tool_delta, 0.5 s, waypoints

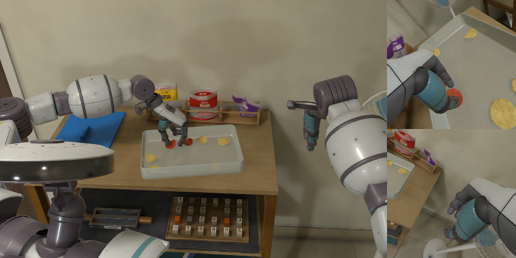R 319 719 945, 0 100 0, 18 0 98, 31, tips 22 32 153, 30 84 155, 6 83 154. L -111 921 1222, -6 100 0, -100 -6 3, 12, tips 21 -35 153, 23 -81 155, 8 -54 93. Camera 947, -2 58 82, 100 4 0

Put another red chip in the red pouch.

R500500500500500500501t500500500i500500500m500500500 L499504501504500500493t500495500i500505500m500500500
